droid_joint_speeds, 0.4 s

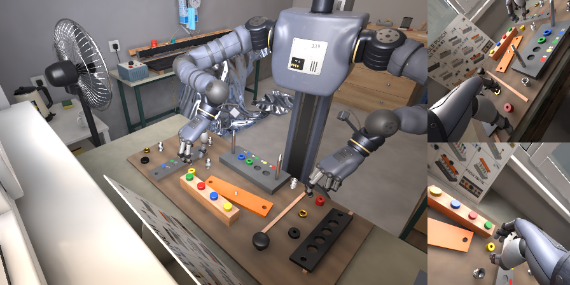R joints 66 38 -76 105 34 -85 78, 584 -157 82, 3 0 -100, 97 -24 3, 32, tips 15 24 124, 24 70 126, 7 70 125, -10 40 66, -22 39 59. L joints 62 69 -77 122 61 -49 23, 476 220 76, 1 -1 -100, -82 57 -1, 85, tips 15 5 125, 24 -94 126, 6 -95 125, -10 -40 66, -21 -39 59. Torso joints 644. Base. Camera 1083 280 596, -67 -48 -57, -58 81 -1

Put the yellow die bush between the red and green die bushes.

[0.00, 0.00, 0.00, 0.00, 0.00, 0.00, 0.00, 0.67, 0.000, 0.000, 0.000, 0.000, 0.000, 0.000, 0.000, 0.000, 0.000, 0.000, 0.000, 0.000, 0.000, 0.000, 0.000, -0.04, 0.03, -0.03, -0.05, 0.14, 0.16, -0.30, 0.38, 0.000, -0.017, -0.002, -0.001, 0.031, 0.000, 0.000, 0.043, 0.000, 0.000, 0.000, 0.000, 0.000, 0.000, 0.000, 0.000, 0.000, 0.000, 0.000]
